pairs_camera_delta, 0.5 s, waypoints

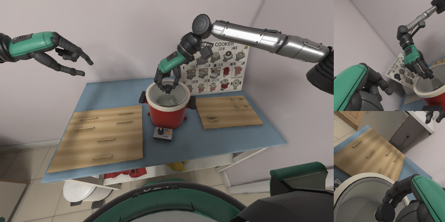R 6 -101 463, 1 62 78, -99 12 -8, 29, tips 15 25 124, 24 69 125, 6 69 125, -10 40 62, -21 39 56. L -256 -137 344, 51 28 82, -72 66 22, 17, tips 15 -25 124, 15 -69 125, 7 -44 74, -10 -40 66, -22 -39 59. Base. Head -9 48. Camera 513, 1 -62 -79

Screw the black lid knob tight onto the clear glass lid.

R: position x=+1 y=+3 z=-1 rotation rx=+0.0 ry=+33.4 rz=+42.7 grip=-15 thumb thumb_x=+2 thumb_y=+17 thumb_z=-4 index index_x=-1 index_y=-9 index_z=-2 middle middle_x=+0 middle_y=-9 middle_z=-3 ring ring_x=+0 ring_y=+0 ring_z=-4 little little_x=+0 little_y=+1 little_z=-3 | L: position x=+0 y=+0 z=+0 rotation rx=+0.0 ry=-0.1 rz=+0.0 grip=-1 thumb thumb_x=+0 thumb_y=+0 thumb_z=+0 index index_x=+0 index_y=+0 index_z=+0 middle middle_x=+0 middle_y=+0 middle_z=+0 ring ring_x=+0 ring_y=+0 ring_z=+0 little little_x=+0 little_y=+0 little_z=+0 | base forward=+0 left=+0 turn_left=+0.0
